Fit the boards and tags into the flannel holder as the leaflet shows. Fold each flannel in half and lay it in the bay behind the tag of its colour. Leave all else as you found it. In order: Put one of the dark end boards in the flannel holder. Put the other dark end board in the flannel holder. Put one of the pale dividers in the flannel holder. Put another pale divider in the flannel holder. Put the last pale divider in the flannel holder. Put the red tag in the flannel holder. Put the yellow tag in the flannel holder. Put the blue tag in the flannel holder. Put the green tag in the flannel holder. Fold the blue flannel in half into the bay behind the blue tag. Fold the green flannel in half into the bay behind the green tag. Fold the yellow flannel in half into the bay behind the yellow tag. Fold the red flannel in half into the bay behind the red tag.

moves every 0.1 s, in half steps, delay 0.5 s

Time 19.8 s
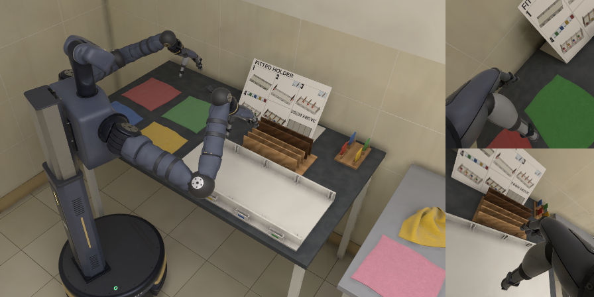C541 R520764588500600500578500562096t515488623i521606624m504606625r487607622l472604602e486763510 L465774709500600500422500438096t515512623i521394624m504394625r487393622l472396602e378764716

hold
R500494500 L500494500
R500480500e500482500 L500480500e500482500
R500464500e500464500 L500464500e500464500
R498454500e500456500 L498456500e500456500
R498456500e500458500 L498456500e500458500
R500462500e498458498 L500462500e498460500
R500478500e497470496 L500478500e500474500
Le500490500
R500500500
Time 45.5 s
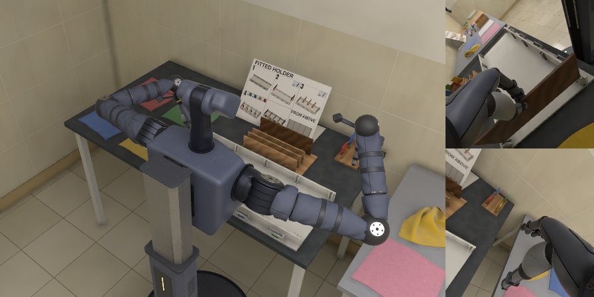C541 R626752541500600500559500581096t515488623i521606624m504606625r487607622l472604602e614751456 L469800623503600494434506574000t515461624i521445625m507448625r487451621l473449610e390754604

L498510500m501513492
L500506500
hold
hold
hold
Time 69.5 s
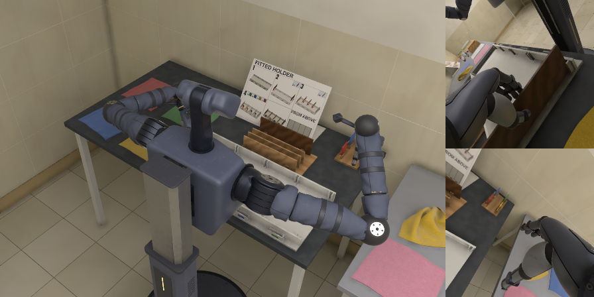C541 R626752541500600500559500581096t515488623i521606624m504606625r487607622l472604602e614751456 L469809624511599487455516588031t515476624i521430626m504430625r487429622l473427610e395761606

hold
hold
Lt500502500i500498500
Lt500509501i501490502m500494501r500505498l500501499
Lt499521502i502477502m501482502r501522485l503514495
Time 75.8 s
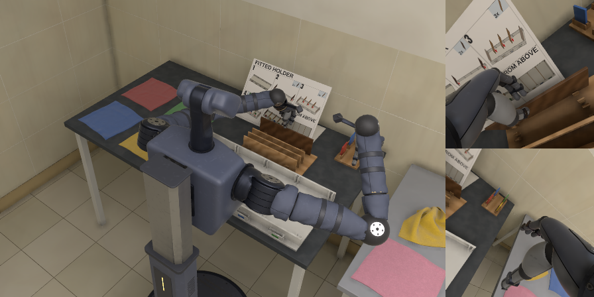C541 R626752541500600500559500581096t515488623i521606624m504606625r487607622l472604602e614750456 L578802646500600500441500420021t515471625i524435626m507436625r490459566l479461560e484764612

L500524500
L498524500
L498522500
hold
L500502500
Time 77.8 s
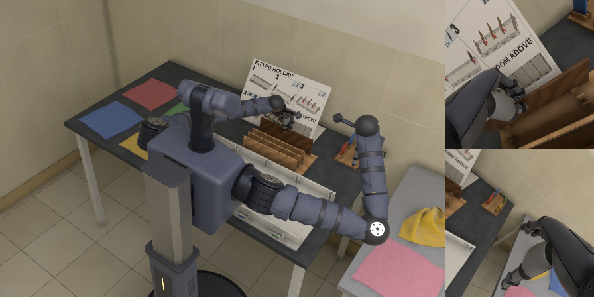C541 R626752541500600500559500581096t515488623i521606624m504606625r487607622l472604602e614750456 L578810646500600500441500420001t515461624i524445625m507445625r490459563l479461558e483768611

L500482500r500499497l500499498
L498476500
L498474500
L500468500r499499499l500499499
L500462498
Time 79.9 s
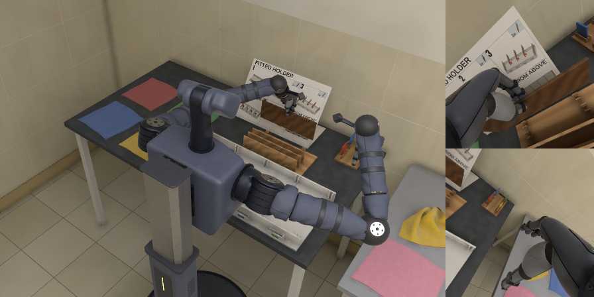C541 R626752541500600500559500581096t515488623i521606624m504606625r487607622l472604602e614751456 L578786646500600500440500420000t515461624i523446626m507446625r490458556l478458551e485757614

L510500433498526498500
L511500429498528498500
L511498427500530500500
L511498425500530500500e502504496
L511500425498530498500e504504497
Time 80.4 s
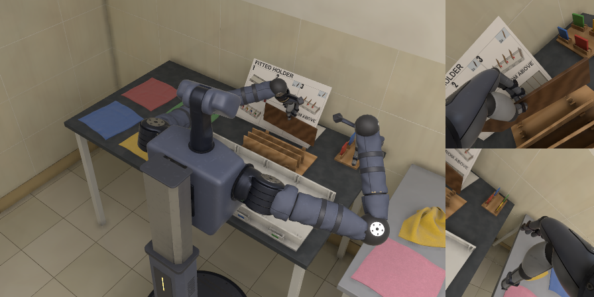C541 R626752541500600500559500581096t515488623i521606624m504606625r487607622l472604602e614751456 L579786635500600500429500430000t515461624i523446626m507446625r490458556l478458551e484760614

L513498427498528498500
L511500427500528500500
L511498427500530500500
L511498427498530500500
L513498427498528498500
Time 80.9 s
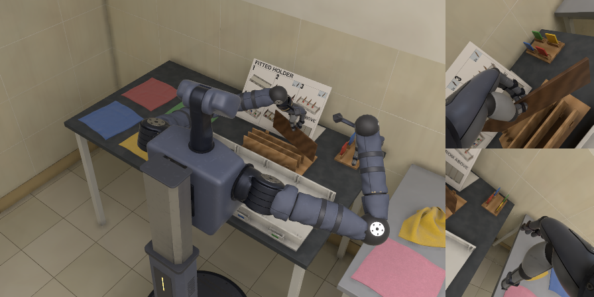C541 R626752541500600500559500581096t515488623i521606624m504606625r487607622l472604602e614751456 L583786615501600500412501452000t515461624i523446626m507446625r490458556l478458551e484762613

L513500427500528498500
L511500427500530500500m498513493r500499500
L511500427498530500500
L511504427498528498500
L511508427500528498500
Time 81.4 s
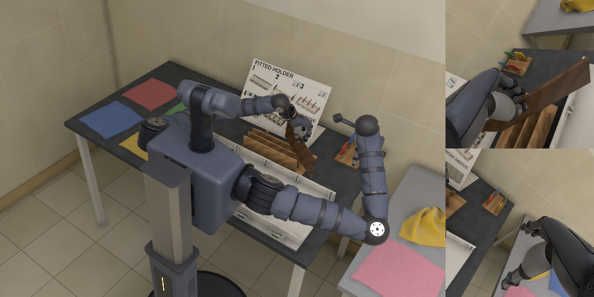C541 R626752541500600500559500581096t515488623i521606624m504606625r487607622l472604602e614751456 L586786594502600499402502478000t515461624i523446626m507446625r490458556l478458551e488764610

L511508427500530498500t503476490m501511494e522498483
L511510427500530500500e522482489
L511510427498528500500e523468493
L511510427498528498500e525462493
L511510429500528498500e528460489
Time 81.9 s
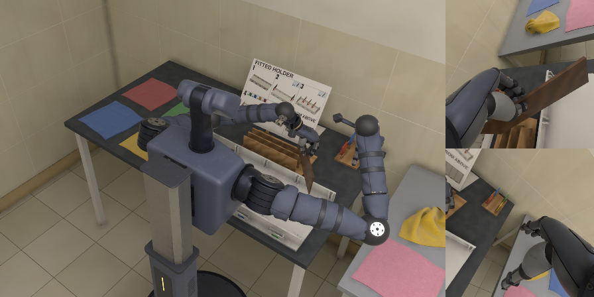C541 R626752541500600500559500581096t515488623i521606624m504606625r487607622l472604602e614751456 L589787574503600498400503506000t515461624i523446626m504446625r490457556l478458551e494766604

L511510427500528498500e530460484
L513510431498528500500e531460480
L510510439498526500500e529468477
L509508447500522498500e525478477
L507510459500516498500e521480480
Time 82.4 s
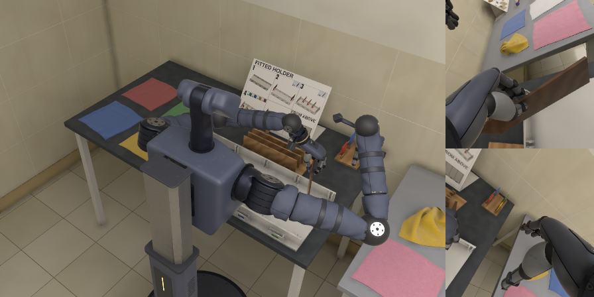C541 R626752541500600500559500581096t515488623i521606624m504606625r487607622l472604602e614751456 L592790555503600497405504531000t515461624i523446626m505446625r490457556l478458551e499760602

L504514468498512500500e514494484
L502516480498508500500
L502514486
L501508494500502498500
hold
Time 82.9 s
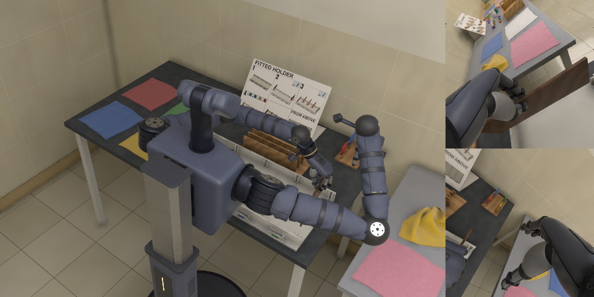C541 R626752541500600500559500581096t515488623i521606624m504606625r487607622l472604602e614751456 L595793537503600497416504554000t515461624i523446626m505446625r490457556l478458551e508751596

hold
hold
L498504500
L498508500500502502500
L498510500
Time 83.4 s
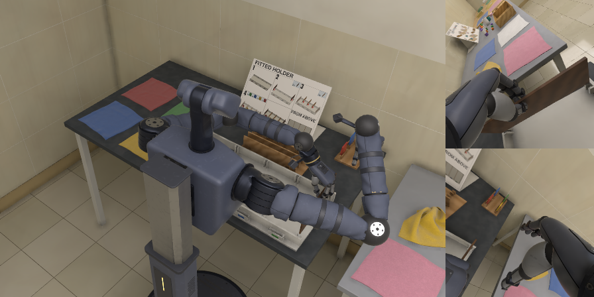C541 R626752541500600500559500581096t515488623i521606624m504606625r487607622l472604602e614751456 L596797531503600496420505560000t515461624i523446626m505446625r490457556l478458551e510751593

L498510498500502500500
L498510498
L500510500
L500510500
L500510500t502476489m500512493
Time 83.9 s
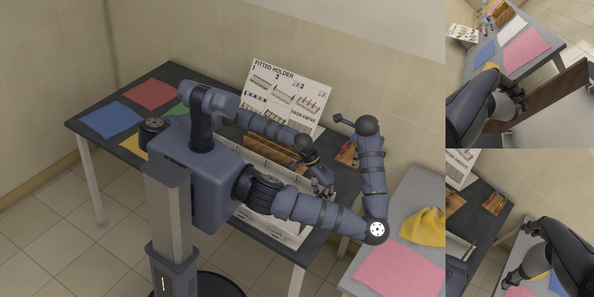C541 R626752541500600500559500581096t515488623i521606624m504606625r487607622l472604602e614751456 L596798531503600496420505560000t515461624i523446626m505446625r490457556l478458551e510752593

hold
hold
hold
L498506500
L498516500
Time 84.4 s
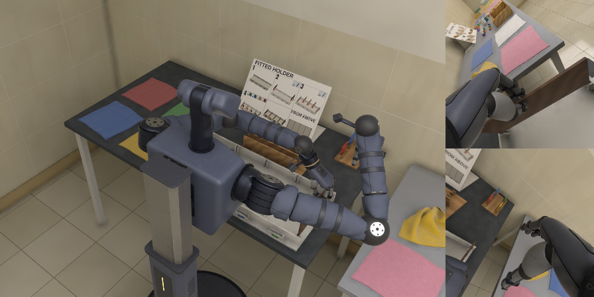C541 R626752541500600500559500581096t515488623i521606624m504606625r487607622l472604602e614750456 L596801531503600496421505561000t515461624i523446626m505446625r490457556l478458551e510754593

L500520500
L500518500
L498518500
L498518500
L500514502
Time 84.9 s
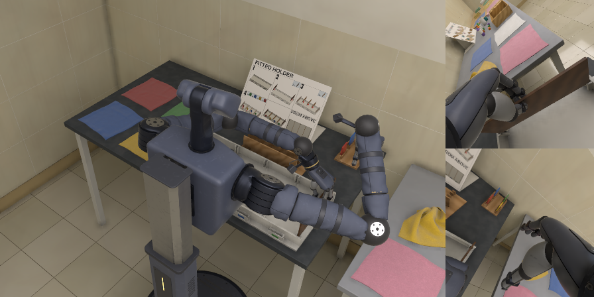C541 R626752541500600500559500581096t515488623i521606624m504606625r487607622l472604602e614751456 L596804531503600496421505561000t515461624i523446626m506446625r490457556l478458551e510755592

L500508500
L500506500
L500508500
L498508500
L498508500t501477490
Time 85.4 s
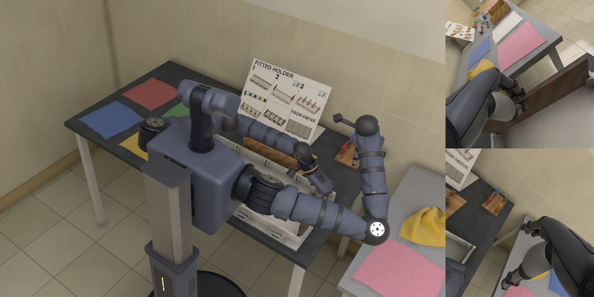C541 R626752541500600500559500581096t515488623i521606624m504606625r487607622l472604602e614751456 L596808531503600496421505561000t515461624i523446626m506446625r490457556l478458551e509758592

hold
hold
L500506500t501482493i498510496m500509496
L498502500t500494498i499503499m500503499
Lt500501500i500499500m500499500
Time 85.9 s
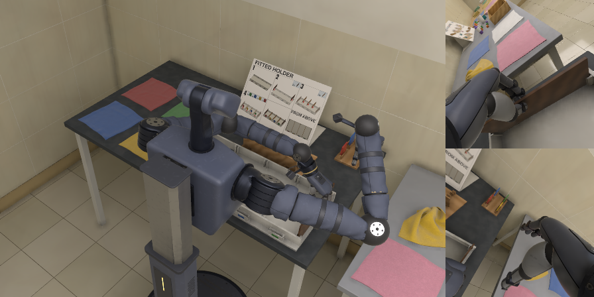C541 R626752541500600500559500581096t515488623i521606624m504606625r487607622l472604602e614750456 L596810531503600496421505561000t514461624i523446626m506446625r490457556l478458551e509759591

Lt500502500i500498500m499498500
Lt500503500i500497500m500497500
L500500500t500503500i500496500m500496500
L500490500t501505500i500493500m500494500r500502503l501502502
L500478500i500495500m500495500r500501503l500501503
L500470500r500502506l501502505
L498468500r500501504l500501503e503478504
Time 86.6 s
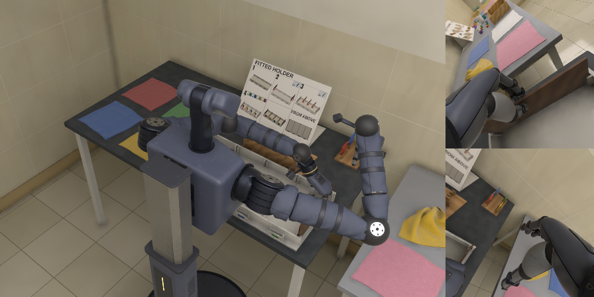C541 R626752541500600500559500581096t515488623i521606624m504606625r487607622l472604602e614751456 L596810531503600496421505561005t514464624i523444626m506444625r490457556l478458551e509759591

L498466502e503472506
L500466502r500500502l500500502e501480504
L500472500r500500502e502484502
L500480500r500500502e502490500
L500488500r500500502l501500502
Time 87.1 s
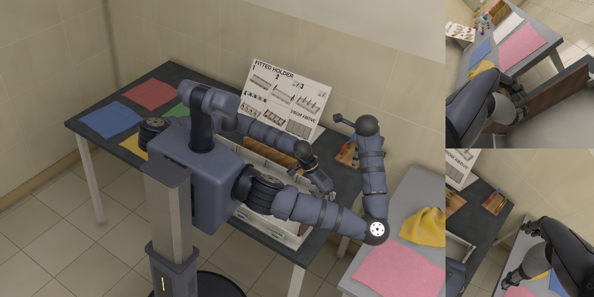C541 R626752541500600500559500581096t515488623i521606624m504606625r487607622l472604602e614751456 L596804531503600496421505561017t515469624i523437626m506438625r490459562l478460556e510756592

hold
Lr500500502
hold
L498500502
L497500512500494500500
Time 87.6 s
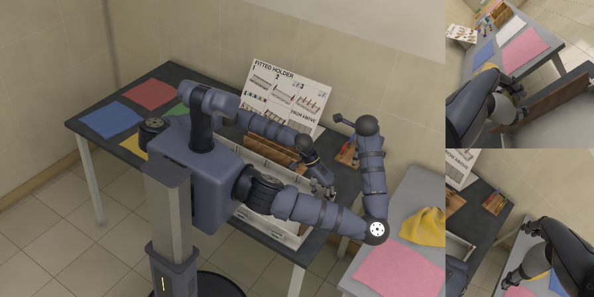C541 R626752541500600500559500581096t515488623i521606624m504606625r487607622l472604602e614751456 L596798531503600496421505561017t515469624i523437626m506438625r490459565l478461558e510752593

L493500525500488500500
L487500543500482500500
L483500556500476502500
L479498568500470502500
L479498574500466500500
L478500576500464500500e461484539
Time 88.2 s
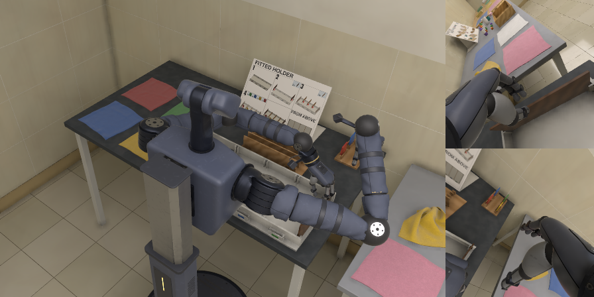C541 R626752541500600500559500581096t515488623i521606624m504606625r487607622l472604602e614751456 L595798533503600496419505558017t515469624i523437626m506438625r490459566l479461559e509752594

L478500576500466502500e461486535
L478498576502466502500
L478498576502466502500
L478500576500466502500
L478500576500466502500
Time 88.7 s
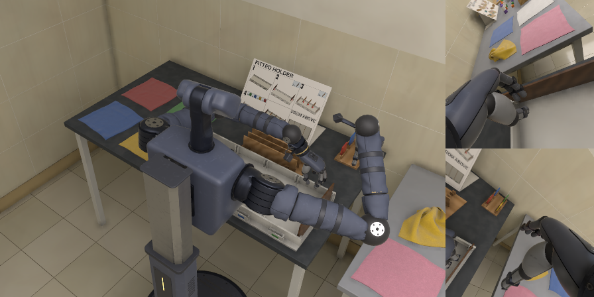C541 R626752541500600500559500581096t515488623i521606624m504606625r487607622l472604602e614751456 L590798553503600497405504531017t515469624i523437626m506438625r490459566l479461559e498749606

L476500576502466502500
L478500576502466502500
L478500576500464502500e468490518
L478500578500464502500
L478498578502466500500
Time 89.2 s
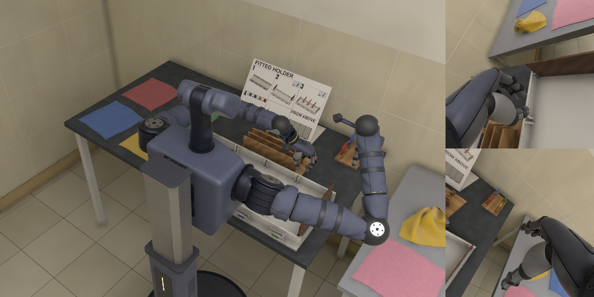C541 R626752541500600500559500581096t515488623i521606624m504606625r487607622l472604602e614751456 L584797574503600498400503498017t515469624i523437626m506438625r490459566l479461559e487748614

L478498576502466500500
L478500576500466502500
L478500576500466502500
L479500574502466502500
L478500576502466502500e485490506
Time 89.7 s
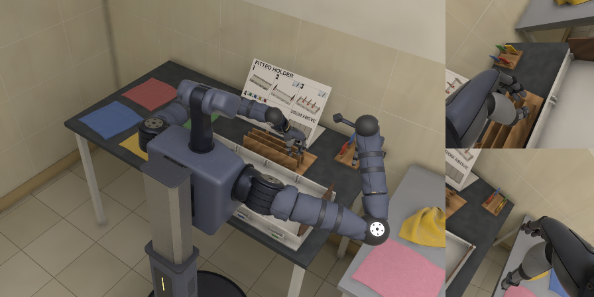C541 R626752541500600500559500581096t515488623i521606624m504606625r487607622l472604602e614751456 L578797596502600499406502465017t515469624i523437626m506438625r490459566l479461559e479747619

L478498576502466502500
L479500572500466500500
L482504562500470500500
L486512551502478502500
L492526529502488502500
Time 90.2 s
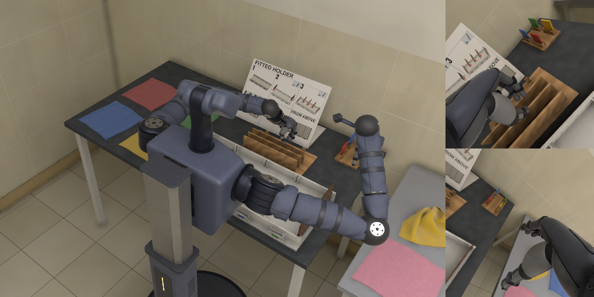C541 R626752541500600500559500581096t515488623i521606624m504606625r487607622l472604602e614751456 L572797617501600500423500437017t515469624i523437626m506438625r490459566l479461559e474746621

L497538512500494500500
L500542502
L500542500e504516497
L500534498e500508498
L500526500
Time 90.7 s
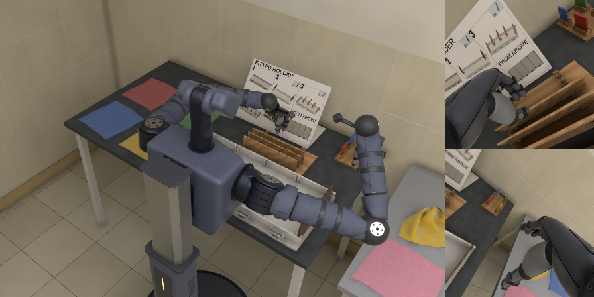C541 R626752541500600500559500581096t515488623i521606624m504606625r487607622l472604602e614751456 L568800632500600500440500420017t515469624i523437626m506438625r490459566l479461559e472747622

L500522500
L498522500
L498520500
L500518500
L500512500
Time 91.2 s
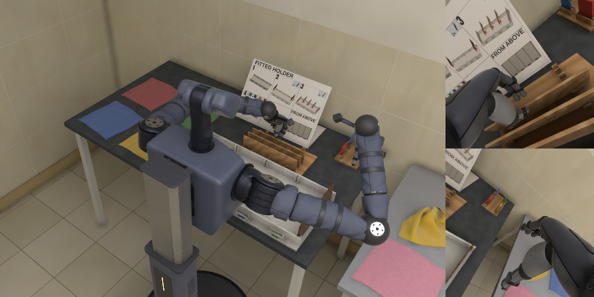C541 R626752541500600500559500581096t515488623i521606624m504606625r487607622l472604602e614751456 L568810633500600500441500419017t515469624i523437626m506438625r490459566l479461559e473751621

hold
hold
hold
L498498498t500496500i500506500m501505500
hold
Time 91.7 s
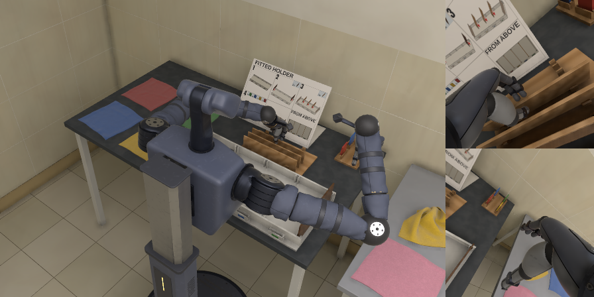C541 R626752541500600500559500581096t515488623i521606624m504606625r487607622l472604602e614751456 L568815633500600500441500419017t515469624i523437626m506438625r490459566l479461559e473754620

L498500498t500496500i500506500m500505500
Lt500496500i500507500m500506500
Lt500496500i500506500m500505500
Lt500496500i500505499m500506500
Lt501491497i499506497m499503498r500500499
Lt502481492i498509495m499507495r500500497l500500497
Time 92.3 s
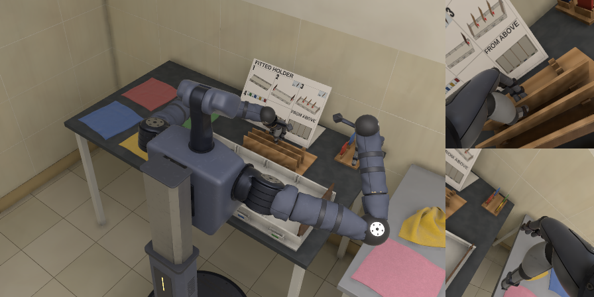C541 R626752541500600500559500581096t515488623i521606624m504606625r487607622l472604602e614751456 L568815632500600500441500419009t515466624i523442626m507442625r490459566l479461559e473754620

Lt503474488i497512494m499510493
Lt503476489r500500497
L500496500i496514495m499511494r500500497l501499498
L500488500r500500497l501499498
L500478500i496514494r500500497l500499498
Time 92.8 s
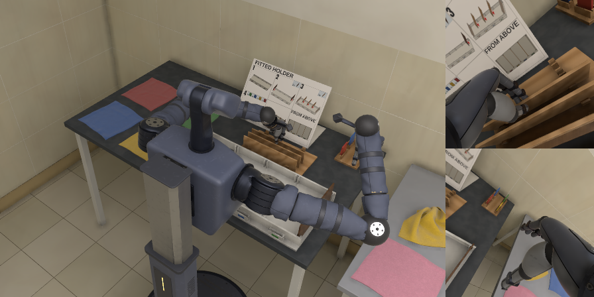C541 R626752541500600500559500581096t515488623i521606624m504606625r487607622l472604602e614751456 L567815632500600500441500419001t515463624i524447626m506447625r490459565l479461559e473754620

L500474500
L498470500r500499497l500500498
L498460498
L500450498r500499497l500499498
L500444500e501466504
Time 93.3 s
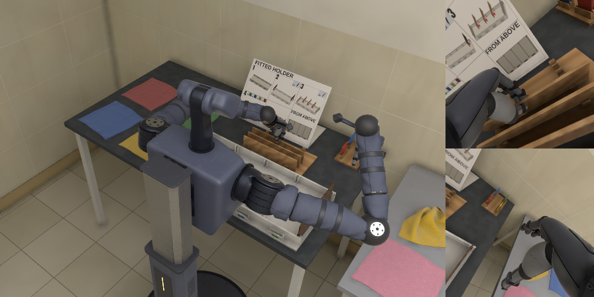C541 R626752541500600500559500581096t515488623i521606624m504606625r487607622l472604602e614751456 L568813632500600500441500419000t515462624i524447626m507447625r490459560l479459555e472753620

L500442500
L500454500t503476490r499499499l500500499
L500468500
L500482500
hold
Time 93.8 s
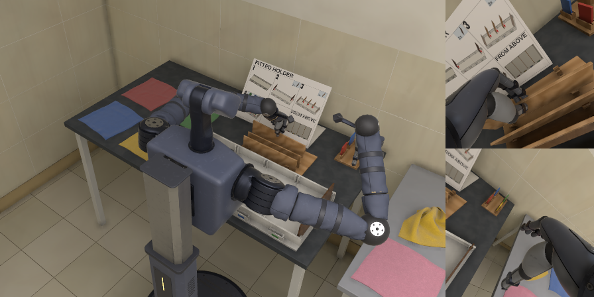C541 R626752541500600500559500581096t515488623i521606624m504606625r487607622l472604602e614751456 L568803632500600500441500419000t515463624i524448626m507447625r490458557l478459552e472750621

hold
hold
L499500494500504500500
L498500486500508500500
L499500478500512500500
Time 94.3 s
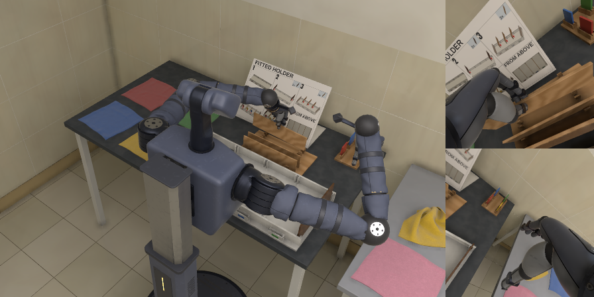C541 R626752541500600500559500581096t515488623i521606624m504606625r487607622l472604602e614751456 L568794632500600500441500419000t515463624i524448626m507447625r490458556l478458551e472744622

L500500470500516500500
L499498462500522500500
L498498455500526498500
L498498451500528498500
L497500447500530500500e492494503
L497500445498530500500
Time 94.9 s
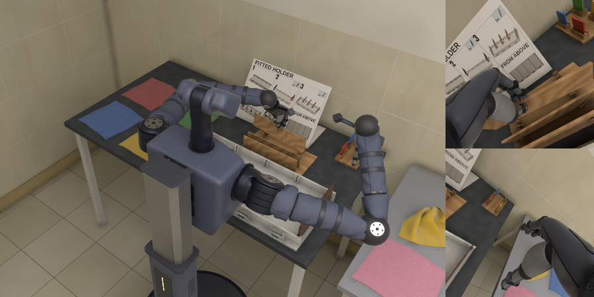C541 R626752541500600500559500581096t515488623i521606624m504606625r487607622l472604602e614751456 L567794628500600500435500424000t515463624i524448626m507447625r490458556l478458551e471744622

L499498447498530500500
L499500447500530500500
L499500445500530498500
L499498445498530498500
L499498447498530500500
